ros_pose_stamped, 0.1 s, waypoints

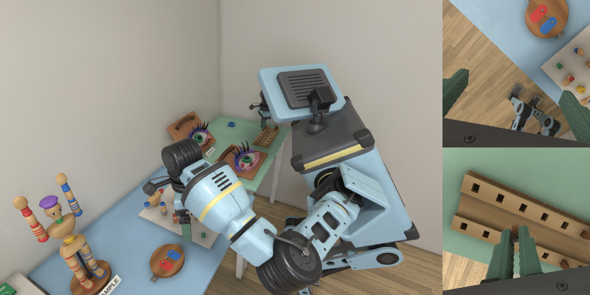R 381 -526 836, 0 -2 -100, 41 -91 2, 8. L 501 427 998, 1 0 -100, 34 -94 0, 110. Base. Camera 299 818 1492, 22 -82 -53, -97 -26 -1
right_pose: {position: {x: 0.3806, y: -0.5256, z: 0.8359}, orientation: {x: 0.977, y: 0.211, z: 0.000, w: 0.009}}
right_gripper: {position: 0.0081}
left_pose: {position: {x: 0.5005, y: 0.4270, z: 0.9975}, orientation: {x: -0.985, y: -0.172, z: -0.007, w: 0.000}}
left_gripper: {position: 0.1100}
base: {forward: 0.0000, left: 0.0000, turn_left: 0.000}

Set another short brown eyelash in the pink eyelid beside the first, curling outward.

right_pose: {position: {x: 0.3819, y: -0.4952, z: 0.8351}, orientation: {x: 0.948, y: 0.317, z: 0.001, w: 0.005}}
right_gripper: {position: 0.0001}
left_pose: {position: {x: 0.5004, y: 0.4272, z: 0.9974}, orientation: {x: -0.985, y: -0.172, z: -0.007, w: 0.000}}
base: {forward: -0.0003, left: 0.0000, turn_left: 0.001}
